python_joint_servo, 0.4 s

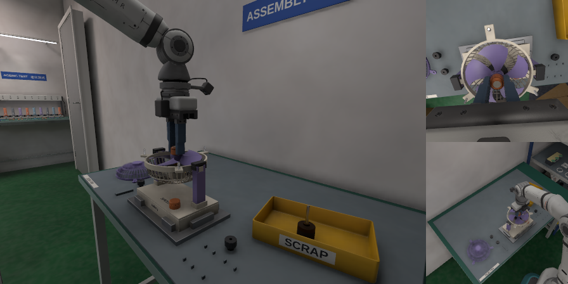R joints 32 15 104 0 61 -14, 467 -254 163, -1 1 -100, -31 -95 -1, 24. Torso joints 372. Base. Camera 98 -593 275, 83 53 -19, 54 -84 1
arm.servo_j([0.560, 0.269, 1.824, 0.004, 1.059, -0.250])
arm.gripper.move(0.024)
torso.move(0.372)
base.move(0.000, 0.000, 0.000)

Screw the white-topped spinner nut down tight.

arm.servo_j([0.559, 0.267, 1.826, 0.001, 1.054, 0.708])
arm.gripper.move(0.016)
